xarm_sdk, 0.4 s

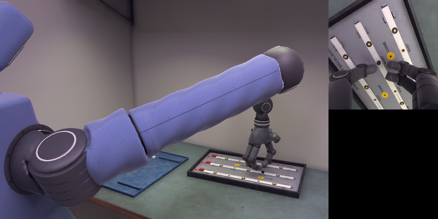R 877 -501 42, 0 0 -100, -85 53 0, 22, tips 0 -26 166, 15 18 161, -15 18 160. Base. Camera -411 -719 635, 86 44 -26, 44 -90 -3
arm.set_servo_cartesian([877.5, -500.7, 41.9, -179.9, 0.0, -122.1])
arm.set_gripper_position(121)
arm.move_thumb(0.0, -26.1, 165.6)
arm.move_index(15.2, 18.4, 160.5)
arm.move_middle(-15.2, 17.9, 159.9)
base.move(0.0, 0.0, 0.0)

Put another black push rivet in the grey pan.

arm.set_servo_cartesian([875.6, -415.8, 65.5, -180.1, -0.4, -121.6])
arm.set_gripper_position(86)
arm.move_thumb(0.0, -20.1, 159.6)
arm.move_index(15.2, 19.0, 160.6)
arm.move_middle(-15.2, 17.5, 160.1)
